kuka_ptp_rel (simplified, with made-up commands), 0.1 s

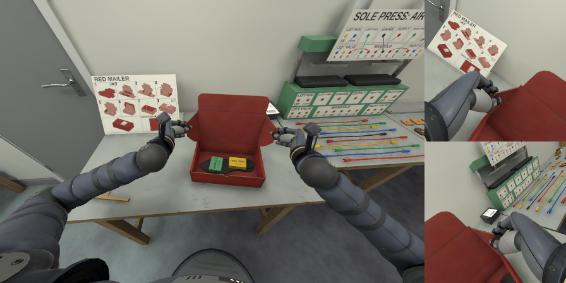R joints 24 47 -33 137 2 -74 128, 540 -181 190, 70 59 -41, 65 -76 2, 0, tips 16 40 124, 21 53 125, 5 53 124, -12 53 121, -28 51 110. L joints 39 47 -50 136 -1 -81 138, 541 142 192, 69 -59 -42, -65 -76 -1, 0, tips 15 -40 124, 20 -53 125, 4 -53 124, -12 -53 121, -27 -51 109. Torso joints 632. Base. Head 6 46. Camera 129 8 545, 69 7 -72, 10 -99 0

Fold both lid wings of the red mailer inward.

R: PTP_REL {A1 1.97, A2 -4.28, A3 -3.51, A4 -0.37, A5 -5.08, A6 -6.26, A7 0.48}
L: PTP_REL {A1 1.20, A2 -4.79, A3 -2.32, A4 -1.00, A5 -3.92, A6 -6.38, A7 0.17}
